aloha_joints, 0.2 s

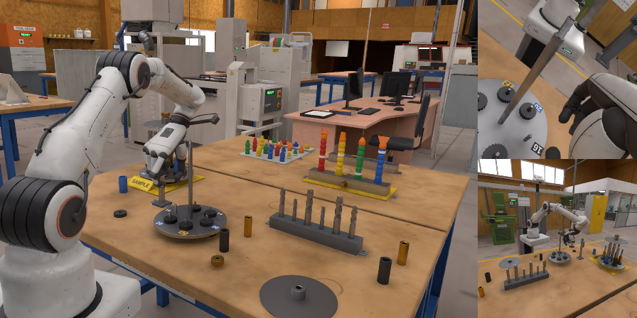R joints -4 47 63 -39 134 147, 611 58 117, 1 -1 -100, -98 22 -1, 27, tips 24 33 154, 23 100 156, 9 62 104, -14 58 90, -31 56 81. Torso joints 496. Base. Camera -402 -498 539, 91 30 -28, 32 -95 3
[-0.074, 0.816, 1.094, -0.689, 2.339, 2.564, 0.20, 0.024, 0.033, 0.154, 0.023, 0.100, 0.156, 0.009, 0.062, 0.104, -0.014, 0.058, 0.090, -0.031, 0.056, 0.081, 0.496, 0.000, 0.000, 0.000]

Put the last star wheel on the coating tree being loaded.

[-0.185, 0.814, 1.085, -0.742, 2.391, 2.505, 0.20, 0.024, 0.033, 0.154, 0.023, 0.100, 0.156, 0.009, 0.062, 0.105, -0.014, 0.058, 0.093, -0.030, 0.056, 0.083, 0.495, 0.000, 0.000, 0.000]
